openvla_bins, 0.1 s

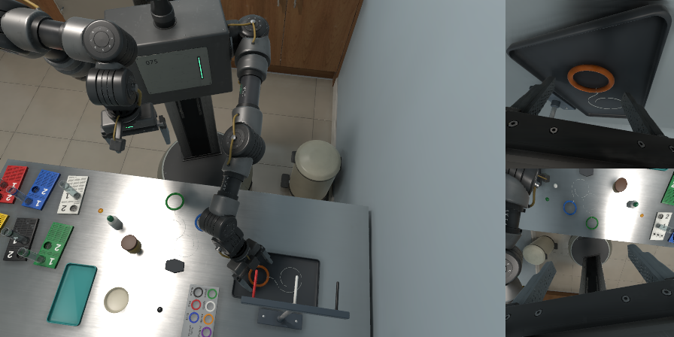R -271 -63 846, -1 45 89, -98 19 -10, 110. L 20 345 1124, 45 69 57, 61 -70 36, 100. Camera 1189, 1 -45 -89

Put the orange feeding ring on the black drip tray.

128 128 128 128 128 128 255 127 115 121 128 128 128 233
